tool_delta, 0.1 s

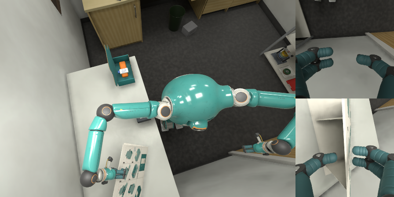R -174 902 -167, 40 91 -5, 90 -40 -14, 26, tips 0 -22 129, 12 21 130, -12 21 130. L 654 977 -41, 1 100 -4, 99 0 17, 40, tips 0 29 129, 12 -28 131, -12 -28 131. Base. Camera 1145, -1 96 29, 100 1 0

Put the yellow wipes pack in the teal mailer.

R500502510500500500493t500503501i500496500m500496501 L500500500500500500499t500500500i500499499m500500500
